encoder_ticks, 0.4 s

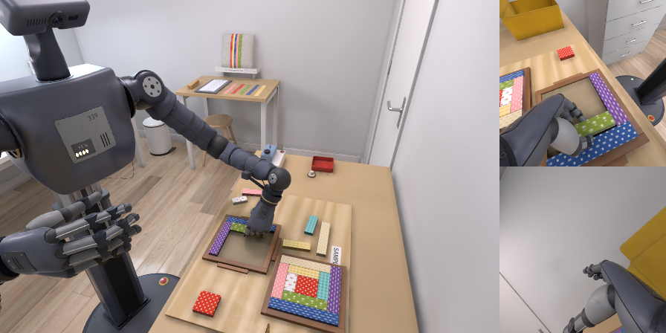R joints 17 24 11 124 -95 52 -131, 495 -166 482, 10 99 5, 96 -11 26, 96, tips 15 -12 123, 21 106 124, 4 106 125, -13 107 122, -28 104 102. L joints 22 35 -22 83 68 -98 -46, 420 273 37, -47 15 -87, -27 92 30, 14, tips 16 -27 125, 15 -66 125, 6 -45 63, -10 -43 56, -22 -42 51. Torso joints 779. Base. Camera 860 -313 751, -50 69 -53, 82 57 -3
2238,2321,2179,3462,972,2643,560,96,15,-12,123,21,106,124,4,106,125,-13,107,122,-28,104,102,2301,2445,1793,2990,2820,928,1525,14,16,-27,125,15,-66,125,6,-45,63,-10,-43,56,-22,-42,51,779,0,0,2048

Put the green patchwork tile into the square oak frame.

2238,2321,2178,3463,971,2643,561,96,15,-12,123,21,106,124,4,106,125,-13,107,122,-28,104,102,2295,2448,1795,2995,2821,929,1525,0,15,-29,124,15,-63,125,6,-45,62,-10,-44,55,-21,-41,52,779,0,0,2048
